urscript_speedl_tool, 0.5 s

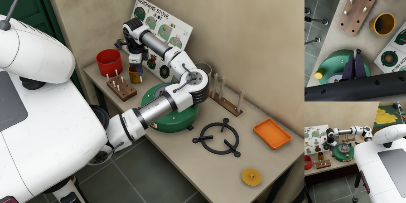R -119 822 949, 0 100 1, 16 -1 99, 5. Base. Camera 1773, -6 73 68, 100 8 0

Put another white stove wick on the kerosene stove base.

speedl(in_tool([-0.201, -0.078, -0.069, 0.00, 0.00, -0.35]), a=5)
rq_move(238)
set_base([0.000, 0.000, 0.000])
